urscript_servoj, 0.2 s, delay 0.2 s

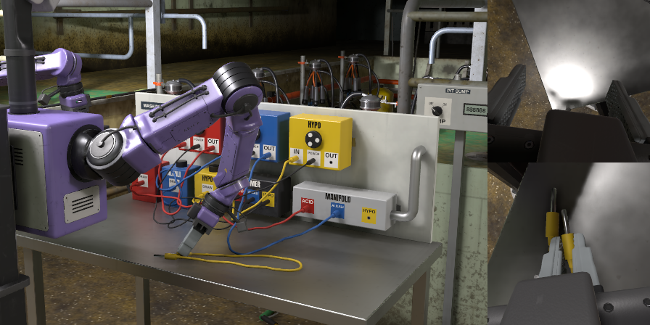R joints 141 45 5 121 -10 -57 -100, 326 -234 20, -37 44 -82, 84 54 -9, 13. L joints 126 61 79 121 -35 -109 70, 425 195 252, 15 -8 -99, -43 -90 0, 94. Torso joints 669. Base. Camera -1013 -1201 610, 84 50 -22, 51 -86 0
servoj([2.4604, 0.7923, 0.0918, 2.1184, -0.1813, -1.0027, -1.7379]) # right
rq_move(219) # right
servoj([2.1961, 1.0632, 1.3713, 2.1186, -0.6129, -1.9088, 1.2170]) # left
rq_move(1) # left
set_torso([0.669])
set_base([0.000, 0.000, 0.0000])

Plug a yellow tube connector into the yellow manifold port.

servoj([2.5343, 0.8026, 0.0590, 2.1430, -0.1594, -1.0331, -1.7154]) # right
rq_move(255) # right
servoj([2.1971, 1.0647, 1.3716, 2.1206, -0.6124, -1.9093, 1.2179]) # left
set_base([0.000, 0.000, 0.0003])
